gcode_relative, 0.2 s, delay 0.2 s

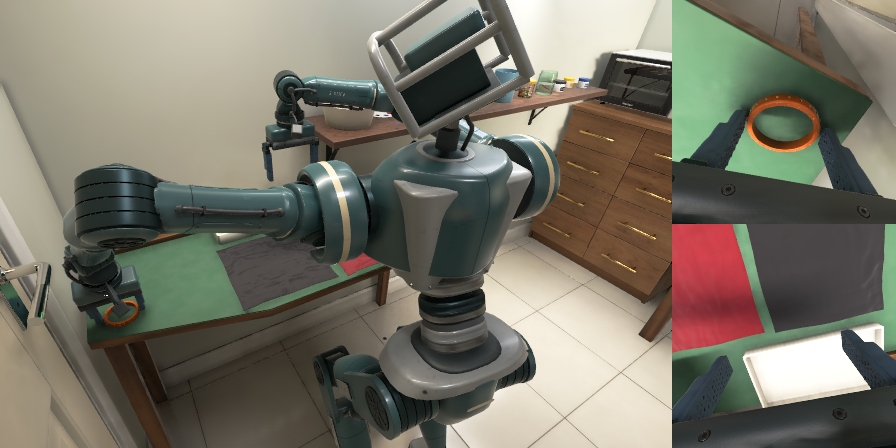R 372 187 965, 0 0 -100, -13 99 0, 110. L 235 628 759, 29 5 -95, -15 99 0, 74. Base. Camera -468 414 1374, 77 -32 -55, -37 -93 2

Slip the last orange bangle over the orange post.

T2 G91 G1 X1.0 Y0.1 Z3.0 A0.0 B0.0 C0.0 S66.5
